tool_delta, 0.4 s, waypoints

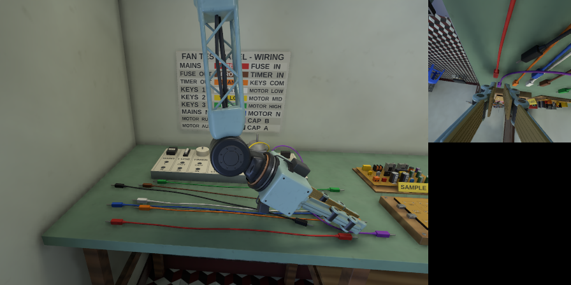R 327 371 447, 87 49 -4, 5 0 100, 20. Base. Camera 416, 0 36 93, 100 -1 0

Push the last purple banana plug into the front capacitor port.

R477501551502501501500 B500500500
